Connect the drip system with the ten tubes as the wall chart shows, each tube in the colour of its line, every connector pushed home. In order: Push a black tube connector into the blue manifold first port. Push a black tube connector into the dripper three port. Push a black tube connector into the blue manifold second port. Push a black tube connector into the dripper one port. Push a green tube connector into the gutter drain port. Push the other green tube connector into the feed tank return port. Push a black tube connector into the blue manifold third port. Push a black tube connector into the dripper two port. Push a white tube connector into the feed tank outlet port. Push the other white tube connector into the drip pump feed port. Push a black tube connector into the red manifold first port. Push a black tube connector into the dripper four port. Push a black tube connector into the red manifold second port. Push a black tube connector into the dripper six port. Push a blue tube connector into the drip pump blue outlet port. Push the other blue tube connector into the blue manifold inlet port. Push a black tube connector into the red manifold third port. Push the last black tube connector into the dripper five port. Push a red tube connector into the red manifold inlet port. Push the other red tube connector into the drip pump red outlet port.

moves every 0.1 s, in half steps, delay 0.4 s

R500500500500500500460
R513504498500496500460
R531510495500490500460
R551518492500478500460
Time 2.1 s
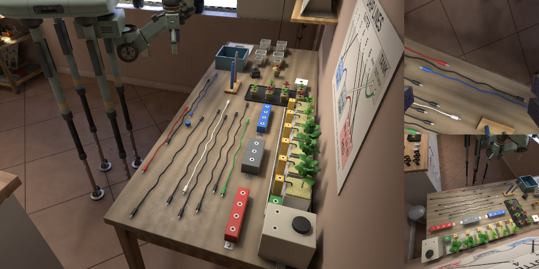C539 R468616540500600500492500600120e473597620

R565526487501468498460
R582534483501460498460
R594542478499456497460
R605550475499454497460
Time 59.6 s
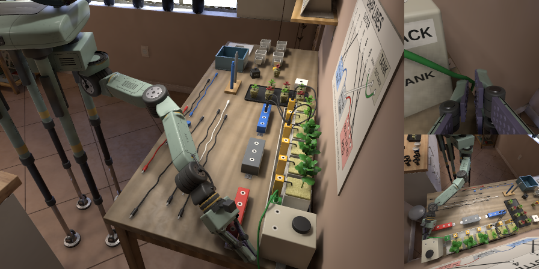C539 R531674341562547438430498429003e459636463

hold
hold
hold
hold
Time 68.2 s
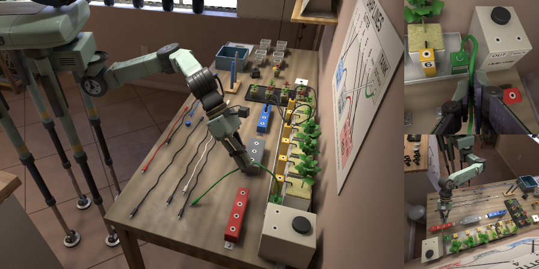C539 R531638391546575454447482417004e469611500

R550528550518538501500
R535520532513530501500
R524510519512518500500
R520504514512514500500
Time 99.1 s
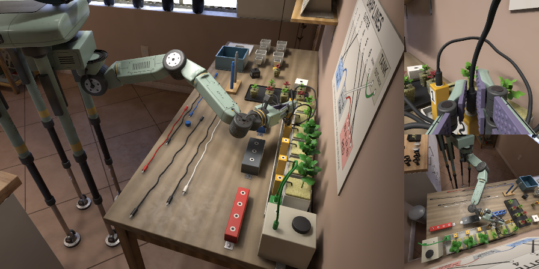C539 R583650479583503556556497417010e474621507

R500512500
R500502500499500506510
R500500500
hold
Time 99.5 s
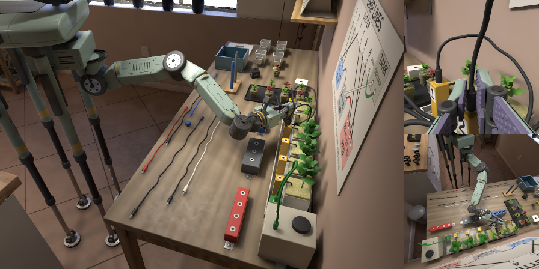C539 R583652478583502556556497417010e474622506

hold
R498498499
R486494492
R472486481497498501500
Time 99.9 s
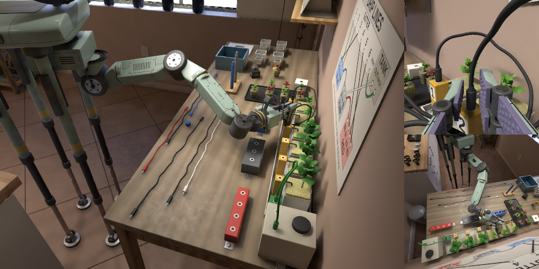C539 R583652478583504556556498417018e474622507

R456478468496498502500
R443474455496498507500
R425472442492498514500
R412474433484496523500e483456481
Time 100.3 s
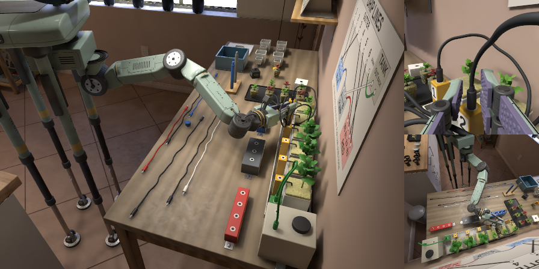C539 R581651477582505556556498417021e473621507

R402484422470490540500
R399498419459486555500
R400508421451484564500
R408514428446482566500
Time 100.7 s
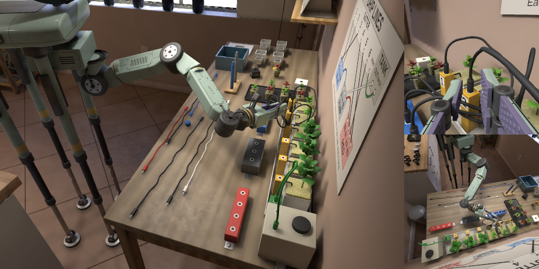C539 R569646469582511557557498418021e471614506

R409518426441480565500
R408520424440480564500
R404522422438478559500
R397524415438476554500
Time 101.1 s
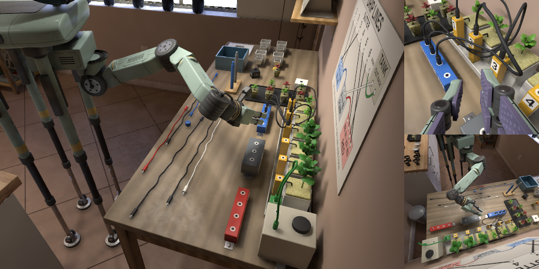C539 R548644452565554553565498424021e469608500

R393526413448474542500e511522520
R393530413463472527500e509518517
R394536416478470515500
R399544419488470509500
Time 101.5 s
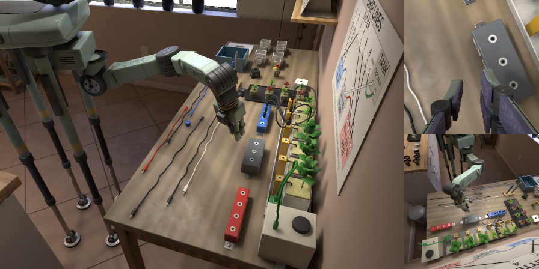C539 R524649433518596521577499437021e469612496

R412548428494472506500
R431550444498478503500
R445550455497484501500
R461542468499490502500
